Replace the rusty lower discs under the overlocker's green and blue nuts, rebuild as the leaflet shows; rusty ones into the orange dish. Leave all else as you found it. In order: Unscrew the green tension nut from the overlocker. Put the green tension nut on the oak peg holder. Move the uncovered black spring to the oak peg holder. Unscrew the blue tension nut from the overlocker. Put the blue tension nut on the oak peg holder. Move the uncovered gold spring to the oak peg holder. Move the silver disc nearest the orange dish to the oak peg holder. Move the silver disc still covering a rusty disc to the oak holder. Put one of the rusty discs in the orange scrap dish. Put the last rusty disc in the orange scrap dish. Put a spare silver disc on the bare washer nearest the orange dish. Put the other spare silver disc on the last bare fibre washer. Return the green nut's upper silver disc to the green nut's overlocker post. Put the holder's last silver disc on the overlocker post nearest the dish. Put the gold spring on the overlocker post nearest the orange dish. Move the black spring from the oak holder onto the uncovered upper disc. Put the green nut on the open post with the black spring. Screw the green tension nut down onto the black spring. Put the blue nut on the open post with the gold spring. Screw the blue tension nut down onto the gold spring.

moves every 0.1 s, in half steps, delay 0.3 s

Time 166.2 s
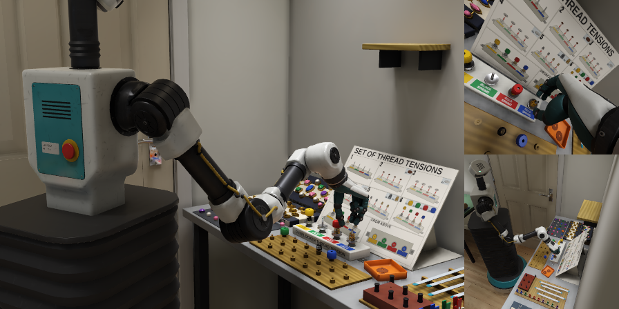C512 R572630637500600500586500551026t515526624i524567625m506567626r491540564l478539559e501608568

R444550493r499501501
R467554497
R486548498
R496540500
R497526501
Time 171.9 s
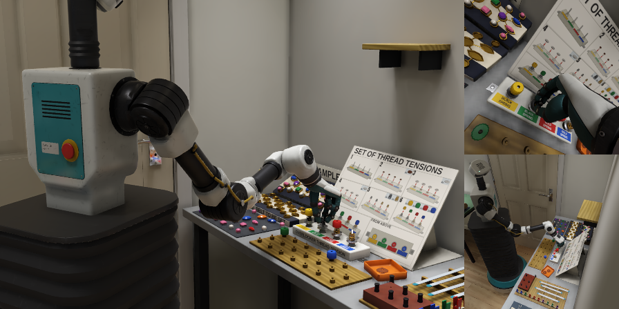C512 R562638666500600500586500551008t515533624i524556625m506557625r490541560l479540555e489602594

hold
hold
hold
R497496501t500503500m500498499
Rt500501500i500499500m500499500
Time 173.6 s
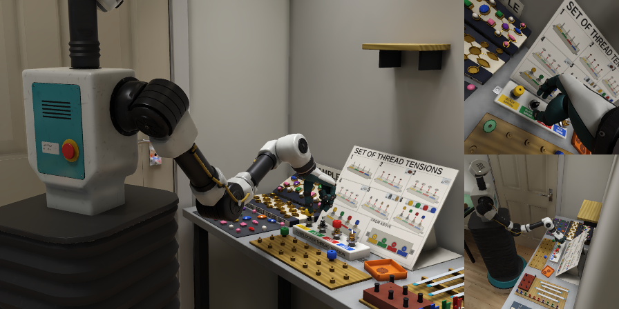C512 R554629668500600500586500551033t515523625i524571625m506571625r490540565l478539559e484604596

R435556509
R461564505
R484556502
R496538500
R498524499
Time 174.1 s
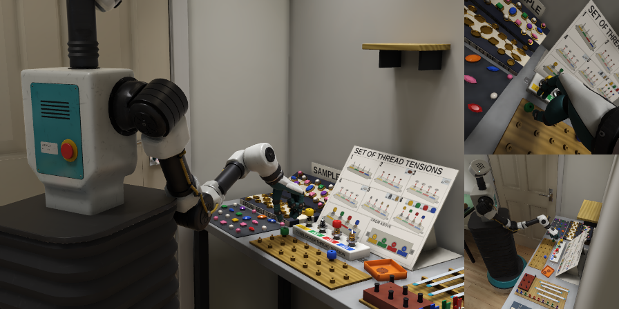C512 R534641671500600500586500550032t515523625i524571625m507571625r490540566l478539559e468609596

R496512498
R496504498
hold
hold
hold
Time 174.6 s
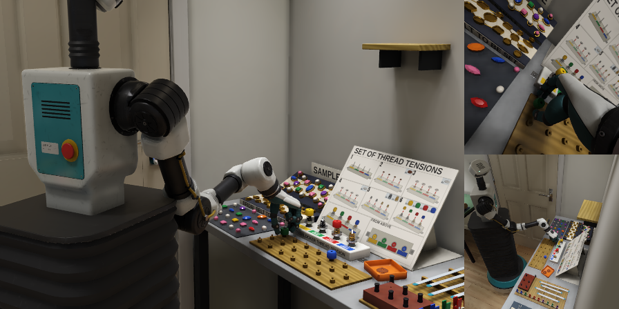C512 R534648671500600500586500551032t515523625i524571625m507571625r490540566l478539559e467609594

Rt500506500i500495500m500495500
hold
Rt500505500i500495500m500495500
Rt500505500i500495500m500495500
Rt500505500i500495500m500495500
Rt500500499i500495500m499500500
Rt500504499i499499500m500498499
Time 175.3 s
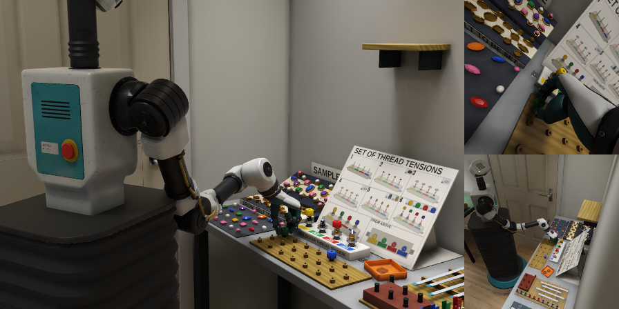C512 R534648671500600500586500551022t515529625i524565625m507566625r490540566l478539559e467610594

Rt501509497i499498499m500496498r500501498l501500499
Rt501510498r500500497l501500497
Rr500500497
Ri499497499r500500497l501500497
Ri499496499m499495498r500500497
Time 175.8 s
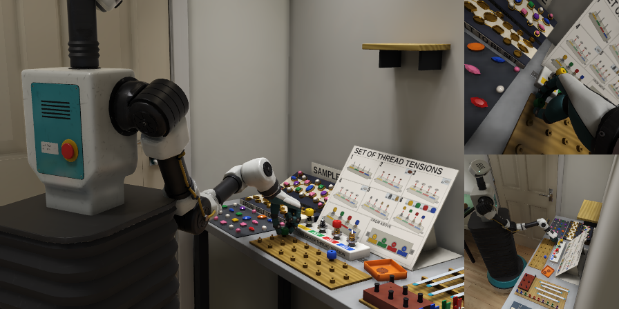C512 R534648671500600500586500551019t515530624i524563626m507564626r490540565l479539559e467610594

Rr500500497l500500498
hold
Rm500496499r500501498l500501498
R498494499
R498490499
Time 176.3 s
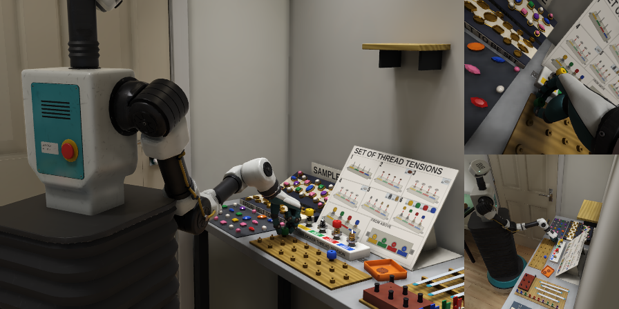C512 R534648671500600500586500551018t515530624i524563625m506564625r490540561l479539555e467610594

R498480499r499501499l500501499
R498470499
R503454499500496500500
R512434497500488500500r500501499
R536428492500482500500
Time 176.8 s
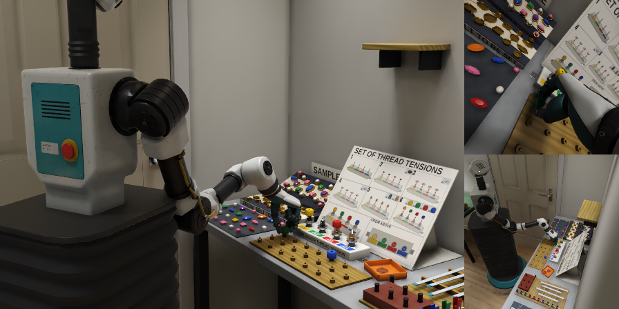C512 R534646671500600500586500551019t515530624i524563625m506564626r490541559l479541553e467609595

R565432486500480500500
R584452482500480500500
R589472482500480500500
R576492485500480500500
R558504488500480500500t500509498m500495498
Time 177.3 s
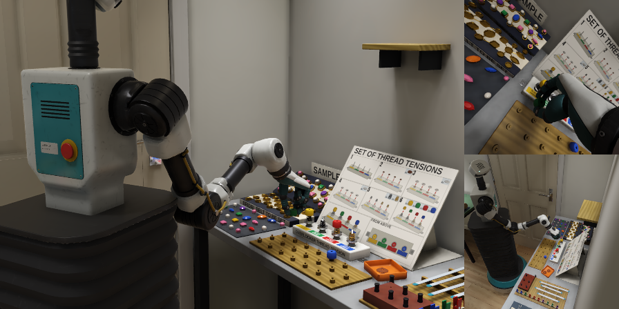C512 R545630669500600500579500562019t515530624i524563625m506564626r490542558l479541552e481606595

R534512491500480500500i500495499r500501499l500501499
R518512495501480498500t500511497m500494498
R505508498501484498500r500501498
Rl500500499
Rt501510497
